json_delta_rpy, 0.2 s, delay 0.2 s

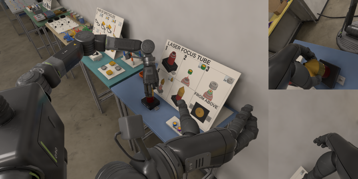R 469 -212 472, 59 79 -18, 80 -59 6, 96, tips 15 -12 123, 21 106 124, 4 106 125, -13 107 122, -28 104 102. L 476 282 95, 1 0 -100, 31 95 0, 38, tips 15 -20 124, 24 -73 125, 6 -74 125, -10 -43 56, -22 -42 51. Base. Camera 297 -415 756, 11 74 -66, 95 -27 -14

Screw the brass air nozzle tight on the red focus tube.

{"right": {"position": {"x": 0.2, "y": -0.3, "z": -0.1}}, "left": {"position": {"x": -0.2, "y": -0.8, "z": -0.5}, "rotation": {"roll": 0.0, "pitch": -0.2, "yaw": -24.0}, "grip": 0.25}}
